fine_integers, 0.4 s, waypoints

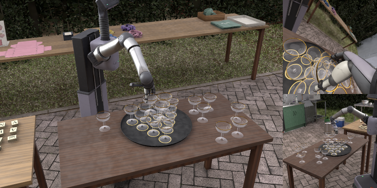R 477 -261 233, 0 0 -100, -13 99 0, 80, tips 12 -11 103, 18 82 106, 3 83 105, -11 82 102. Base. Camera 1033 -1608 1055, -36 80 -48, 92 40 -3
47712,-26060,23268,-2072,31306,11,8042,1209,-1063,10287,1799,8163,10585,305,8314,10530,-1086,8242,10210,0,0,0

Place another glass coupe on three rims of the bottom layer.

47656,-26030,22276,-2067,31364,9,6595,1154,1941,10593,1682,6663,10740,340,7461,10491,-1041,7847,10177,-40,-9,-3
